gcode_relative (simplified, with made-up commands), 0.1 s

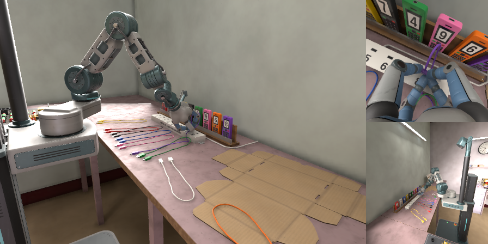R 602 -46 54, 65 12 -75, -20 -92 -33, 15, tips 0 -25 156, 9 0 149, 0 9 152, -7 0 151. Base. Camera -40 -921 416, 54 79 -30, 83 -56 1

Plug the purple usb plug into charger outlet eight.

G91 G1 X-0.4 Y0.0 Z-2.2 A0.0 B0.0 C-0.4 S0.0
M100 (thumb) 0.0 -4.7 4.9
M100 (index) 4.5 0.0 6.6
M100 (middle) 0.0 4.8 6.9
M100 (ring) -3.8 0.0 6.8
